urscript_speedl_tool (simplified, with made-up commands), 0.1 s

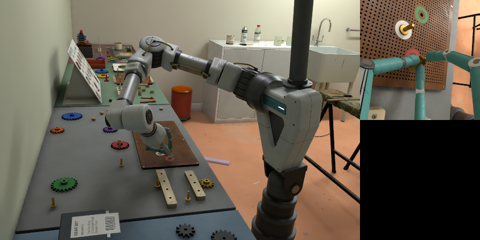R -11 577 1113, 32 71 63, 93 -35 -8, 11, tips 0 -7 199, 15 8 200, -10 6 200. Base. Camera 625, 2 37 93, 100 -6 0

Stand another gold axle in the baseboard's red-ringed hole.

speedl(in_tool([0.020, 0.007, 0.000, 0.36, -0.49, -0.08]), a=5)
rq_move(255)
set_thumb([0.000, 0.000, 0.000])
set_index([0.000, 0.000, 0.000])
set_middle([0.000, 0.000, 0.000])
set_base([0.000, 0.000, 0.00])
